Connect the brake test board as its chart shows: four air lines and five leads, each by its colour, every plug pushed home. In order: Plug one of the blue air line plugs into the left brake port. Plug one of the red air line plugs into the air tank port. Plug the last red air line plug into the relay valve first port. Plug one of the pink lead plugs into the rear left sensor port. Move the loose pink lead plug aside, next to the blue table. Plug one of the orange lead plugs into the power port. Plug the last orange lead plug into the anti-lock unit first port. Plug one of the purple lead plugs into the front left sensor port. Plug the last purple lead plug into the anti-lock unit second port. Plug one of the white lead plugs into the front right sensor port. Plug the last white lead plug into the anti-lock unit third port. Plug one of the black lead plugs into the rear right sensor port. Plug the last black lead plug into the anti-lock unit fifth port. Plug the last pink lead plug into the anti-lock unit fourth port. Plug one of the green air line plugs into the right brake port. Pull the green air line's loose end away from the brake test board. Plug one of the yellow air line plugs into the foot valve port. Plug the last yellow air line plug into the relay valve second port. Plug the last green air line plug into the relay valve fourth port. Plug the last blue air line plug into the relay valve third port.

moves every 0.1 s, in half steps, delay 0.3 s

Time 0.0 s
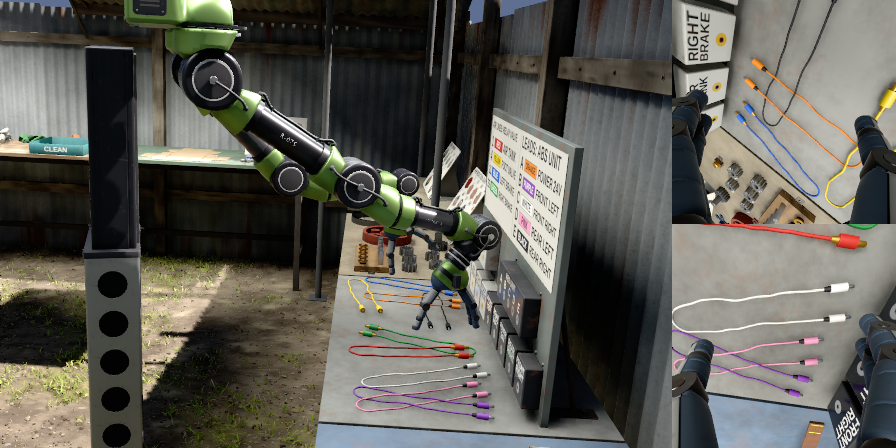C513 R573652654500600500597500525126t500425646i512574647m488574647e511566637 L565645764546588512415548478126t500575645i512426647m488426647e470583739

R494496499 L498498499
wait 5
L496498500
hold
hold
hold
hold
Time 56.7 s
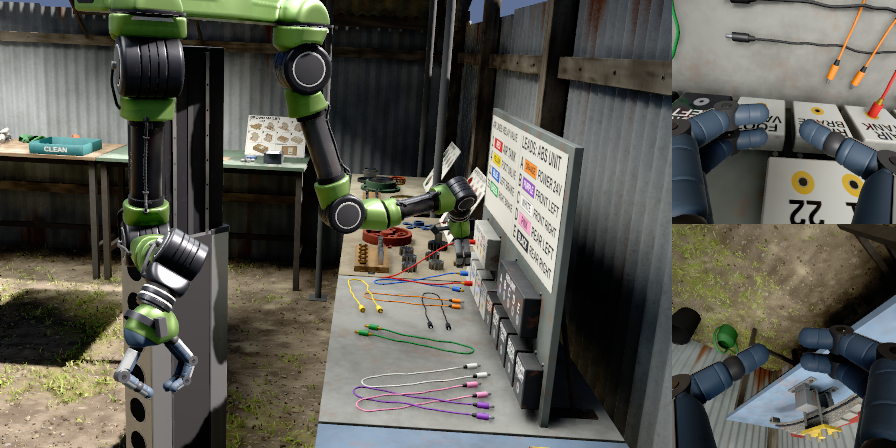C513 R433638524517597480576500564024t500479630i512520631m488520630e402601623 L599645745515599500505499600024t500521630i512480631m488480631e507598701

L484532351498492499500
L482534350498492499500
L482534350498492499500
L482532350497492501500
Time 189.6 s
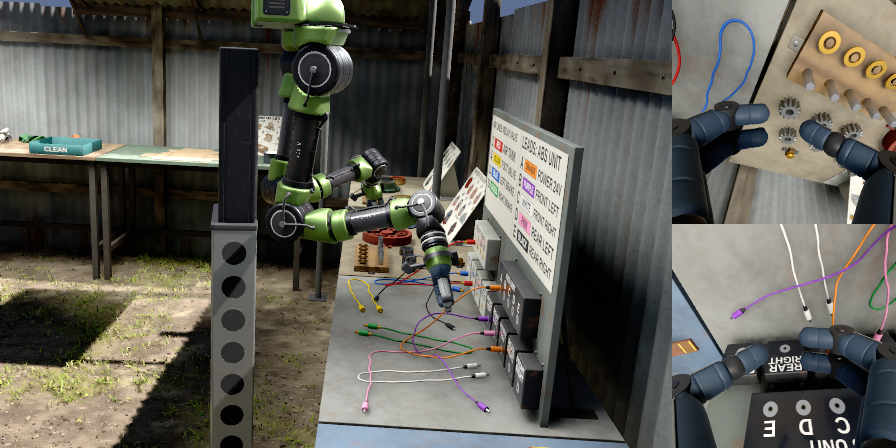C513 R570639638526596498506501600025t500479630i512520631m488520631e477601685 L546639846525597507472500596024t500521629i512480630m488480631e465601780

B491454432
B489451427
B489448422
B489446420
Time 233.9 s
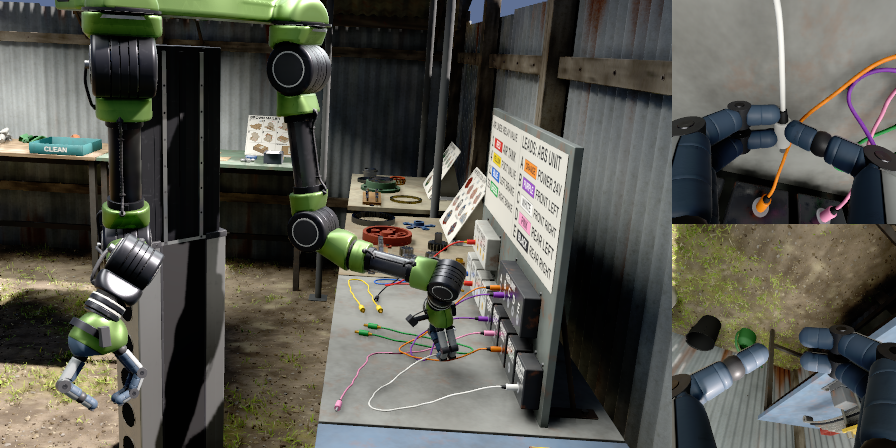C513 R414639513514596478583500555025t500479630i512520631m488520631e394601616 L573673658516599504478500598004t500509626i512489630m488488631e491602671

L592396510500534500500
L623420515500534500500
L623448515502528501500
L604472510502520501500
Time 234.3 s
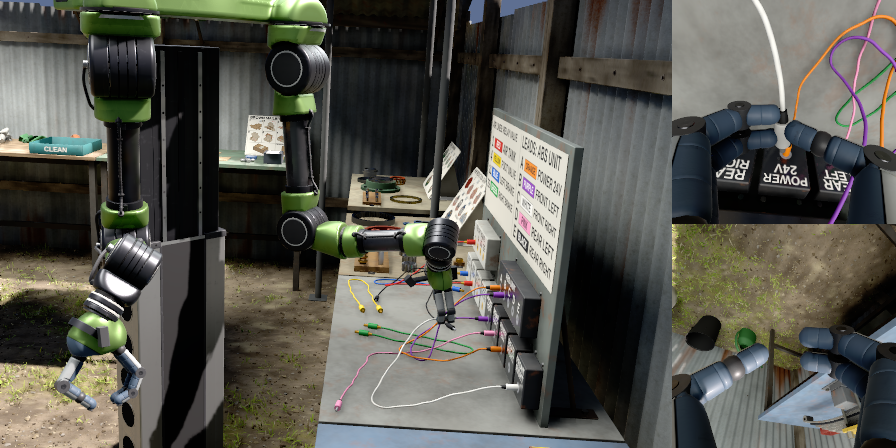C513 R413639513515596478583500555025t500479630i512520631m488520631e394601616 L574650656516599500498500600004t500509626i512489630m488488631e485602673

L571488504
L537494502
hold
hold
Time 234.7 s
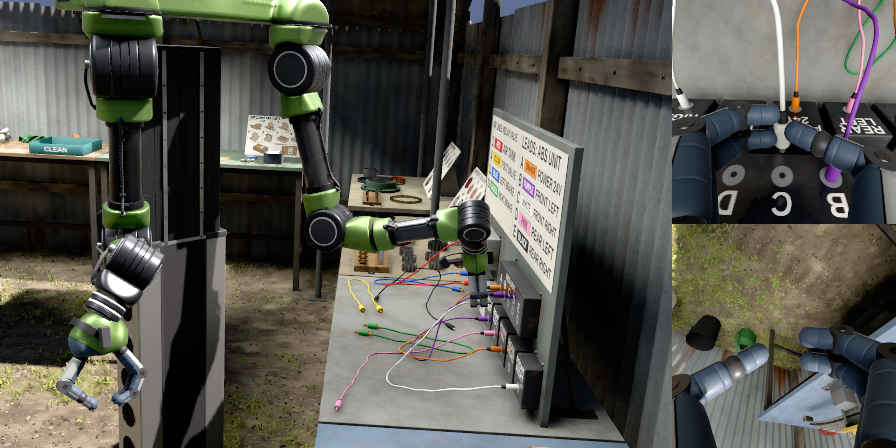C513 R414639513514596478583500555025t500479630i512520631m488520631e394601616 L594641658515599498513500599004t500509626i512489630m488488631e500600669

hold
L497500501
hold
hold
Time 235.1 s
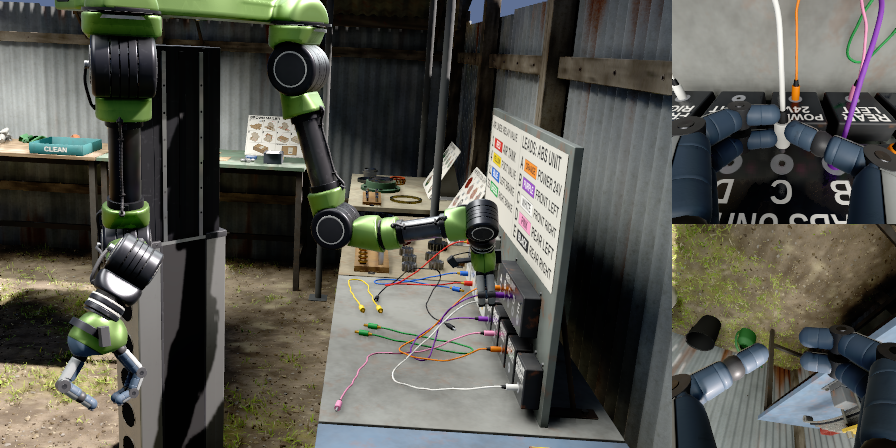C513 R413639513515596478583500555025t500479630i512520631m488520631e394601616 L597641658515599498514500599004t500509626i512489630m488488631e505599668

hold
L494498501
hold
hold
hold
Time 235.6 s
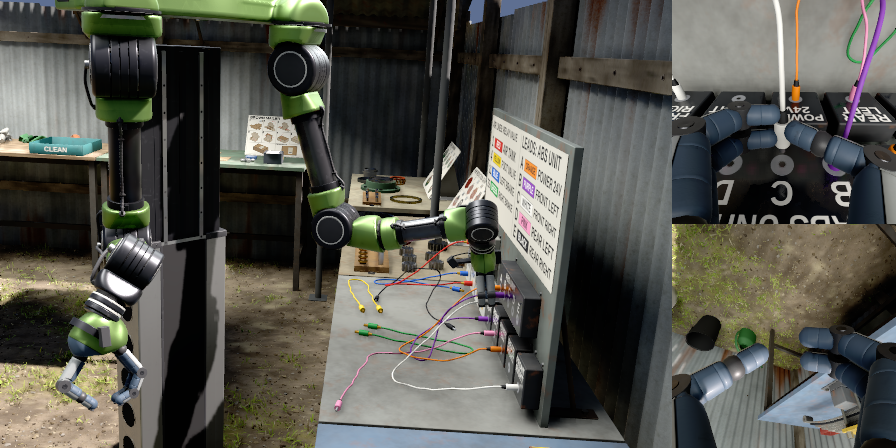C513 R414639513515596478583500555025t500479630i512520631m488520631e394601616 L597641658515599498514500599004t500509626i512489630m488488631e504599668

hold
L510498499501498503500
L520496498500498504500
L524496499500498504500
L522496499
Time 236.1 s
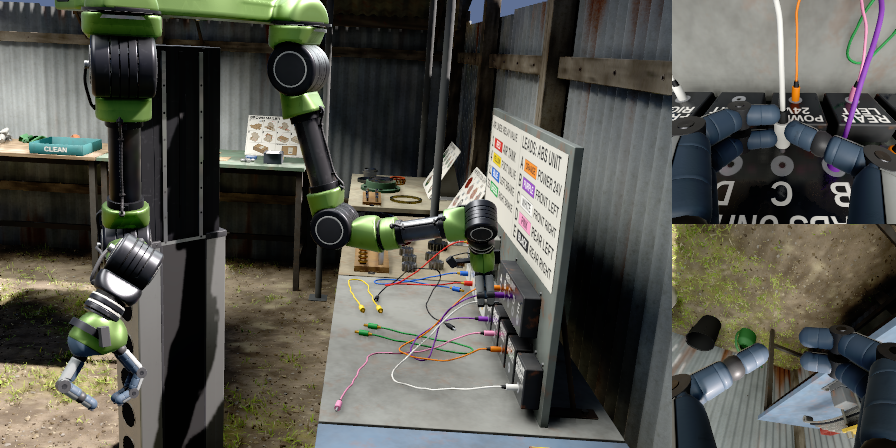C513 R413639513515596478583500555025t500479630i512520631m488520631e394601616 L597641658515599498514500599004t500509626i512489630m488488631e504599668

L519498500
L519496500
L517496499500500500500
L516498501
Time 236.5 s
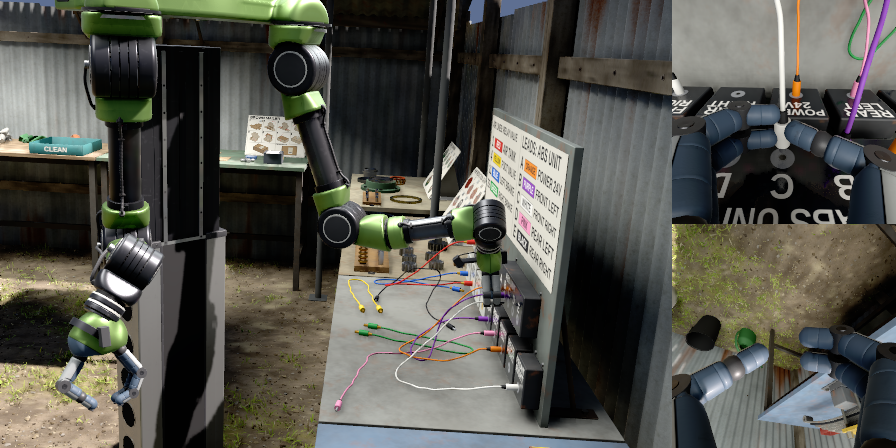C513 R414639513515596478583500555025t500479630i512520631m488520631e394601616 L600641658513599498513500599004t500509626i512489630m488488631e509597667

L519496500
L523496500
L524496499
L526496500
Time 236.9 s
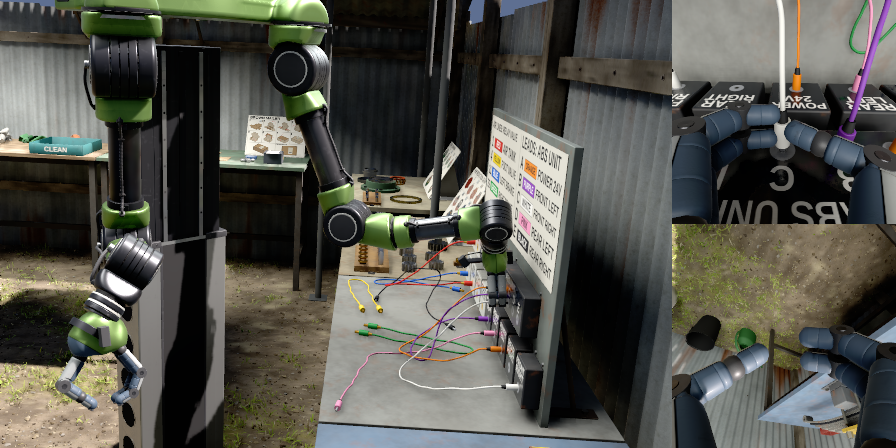C513 R413639513515596478583500555025t500479630i512520631m488520631e394601616 L603641657512599498513500599004t500509626i512489630m488488631e512596666

L522496499
L517494499
L517496499
L516500501
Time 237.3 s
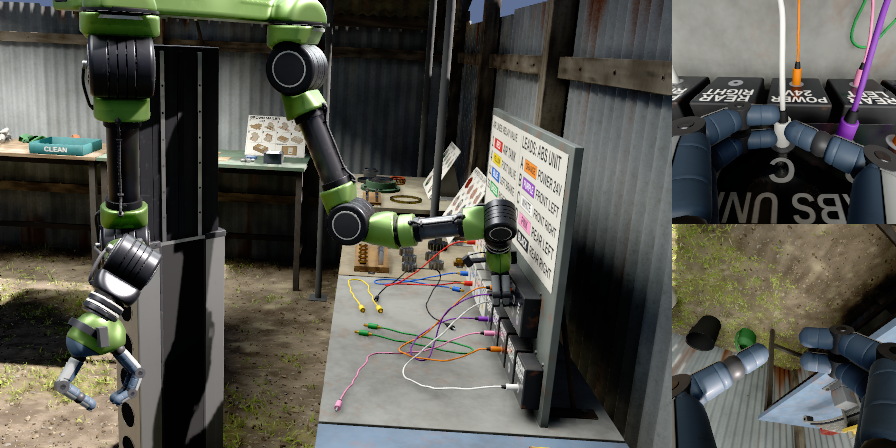C513 R413639513515596478583500555025t500479630i512520631m488520631e394601616 L605641657512599499513500599004t500509626i512489630m488488631e515595665

L510500499
L504500500
L498500499
L496498500
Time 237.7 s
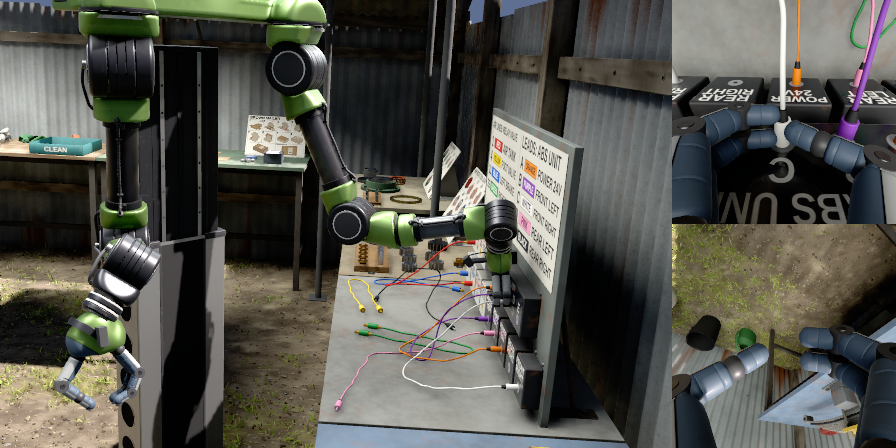C513 R413639513515596478583500555025t500479630i512520631m488520631e394601616 L605641657512599498513500599004t500509626i512489631m488488631e515595665

L494498501
hold
hold
hold
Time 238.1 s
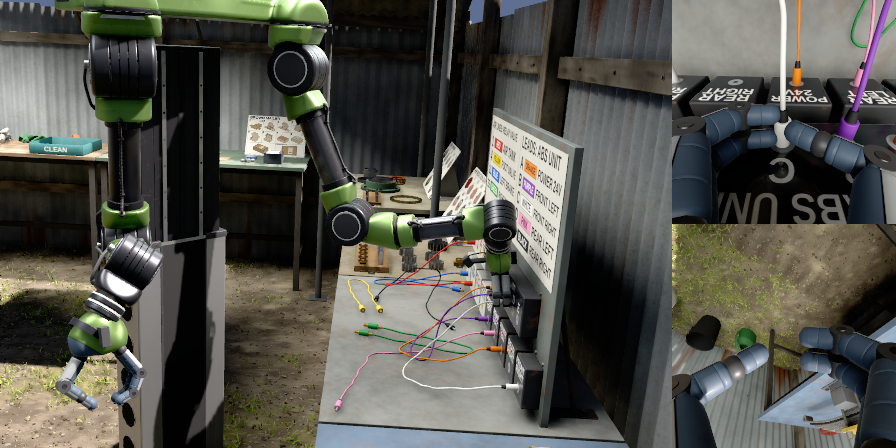C513 R414639513515596478583500555025t500479630i512520631m488520631e394601616 L605641657513599498513500599004t500509626i512489630m488488631e514595666

hold
Lt500486490i500514491
L496500500t500491494i500509494m500510493
Lt500503500i500499498m500500497
Lt500511503i500492500m500493499
Lt500512504i500491500m500492500
Lt500512504i500492501m500492501
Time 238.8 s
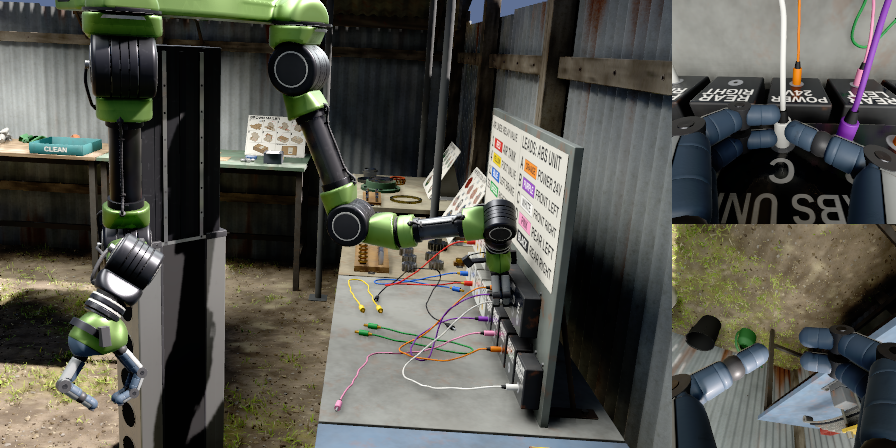C513 R414639513515596478583500555025t500479630i512520631m488520631e394601616 L605641657513599498513500599004t500509626i512489630m488488631e513596666

Lt500505502i500496501m500496501
Lt500501500i500499500
L494494501
L476480501t500499499
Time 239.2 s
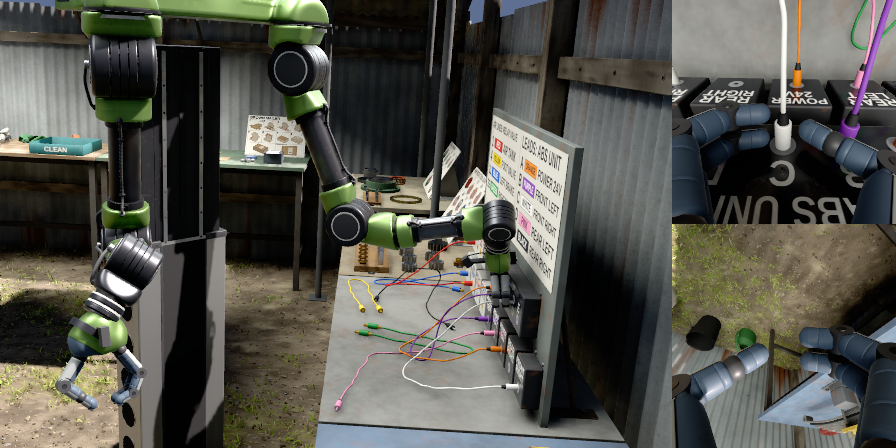C513 R413639513515596478583500555025t500479630i512520631m488520631e394601616 L605641657513599498513500599025t500522630i512480630m488480630e513596666

L448464503500502500500t500499500
L407458506500512500500
L378462514500522500500
L379480552500528500500
L400498593500530500500
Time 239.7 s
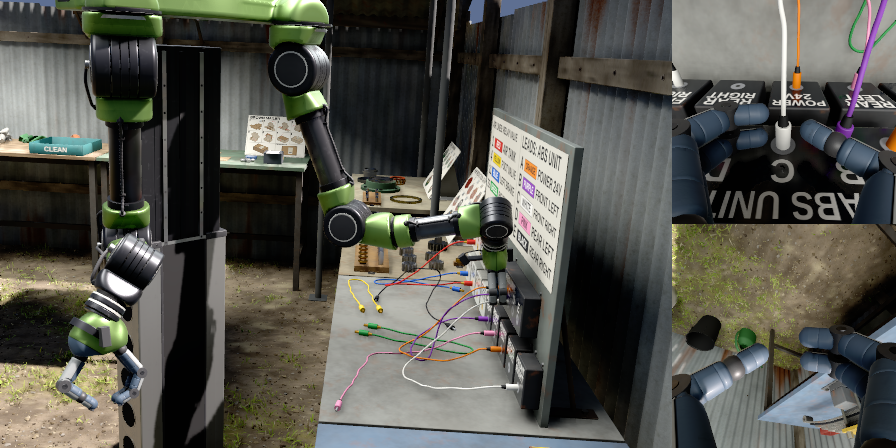C513 R414639513514596478583500555025t500479630i512520631m488520631e394601616 L602639657513599498513500599025t500522629i512480630m488480631e510597666

L435512631501530503500
L466520650501532503500
L488522660502532501500
L498524663501532498500
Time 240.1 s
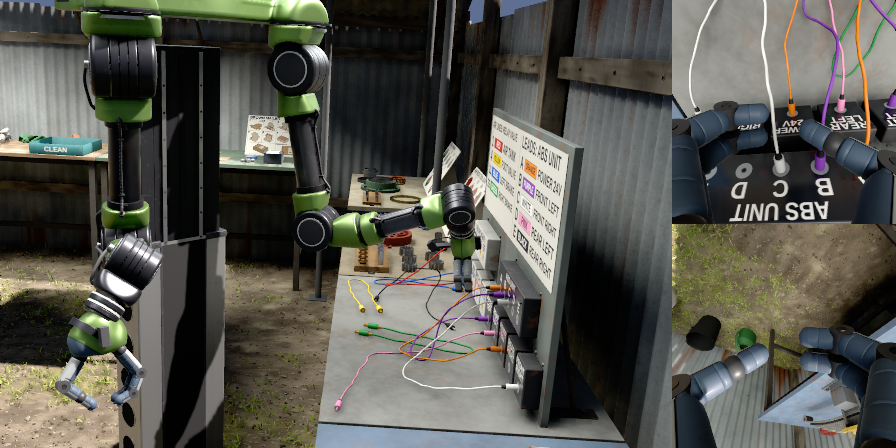C513 R413639513515596478583500555025t500479630i512520631m488520631e394601616 L583634665513599496527500596025t500521630i512480630m488480631e491602673

L502526664501532498500
L506530661501532498500
L511538660503532499500
L517552654503530499500
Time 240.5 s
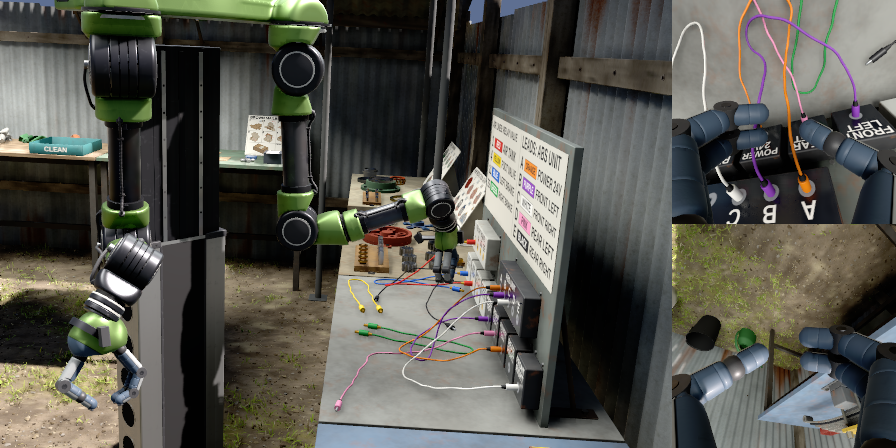C513 R413639513515596478583500555025t500479630i512520631m488520631e394601616 L579638691511599494545501589025t500521630i512480630m488480631e481603676

L527580632503530499500
L536604602501530498500
L540628560501532498500
L540636527501530498500
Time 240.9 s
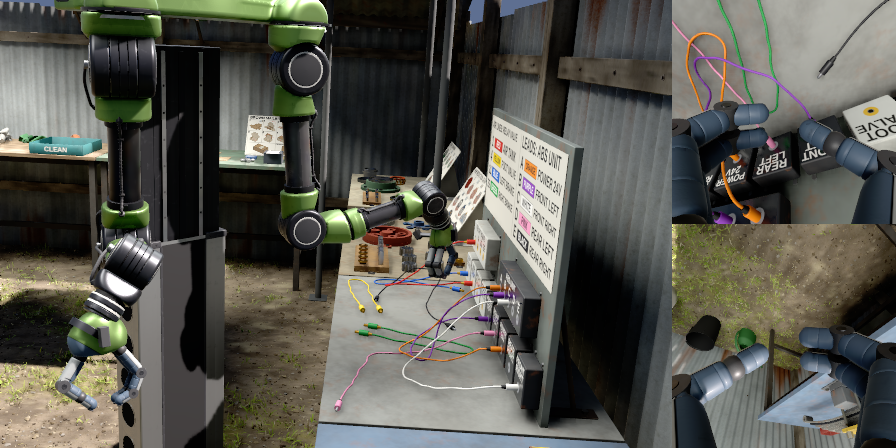C513 R413639513515596478583500555025t500479630i512520631m488520631e394601616 L581644717509599492561501579025t500521630i512480630m488480631e485602678

L529622506501522498500
L517596499501514498500
L508558498
hold
